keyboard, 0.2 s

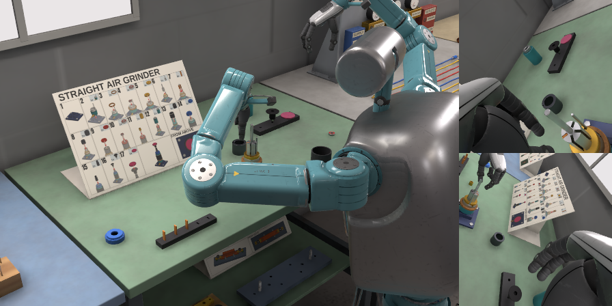R 274 569 1725, -1 100 0, -98 0 -19, 57, tips 15 11 124, 24 82 125, 6 83 125. L 24 711 1425, 2 100 5, 8 5 -100, 7, tips 15 -31 124, 16 -62 126, 6 -44 68. Base. Camera 861, -1 48 88, 100 1 0

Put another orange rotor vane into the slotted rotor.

L> a28 r2 s39 k1 e9 x2 middle 0 2 2
